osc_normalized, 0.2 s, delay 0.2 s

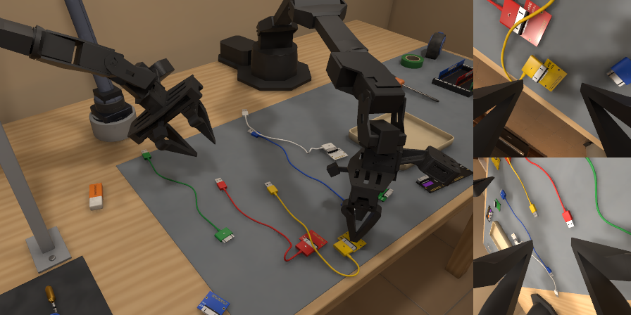R 283 24 92, 39 50 -77, -56 -53 -63, 43. L 561 111 33, 15 -19 -97, -39 89 -23, 64. Camera 740 -326 498, -58 55 -61, 69 72 -1

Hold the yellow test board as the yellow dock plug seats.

[0.000, 0.000, 0.000, 0.000, 0.000, 0.000, -0.30, 0.012, -0.025, 0.000, 0.086, -0.103, -0.157, -0.95]
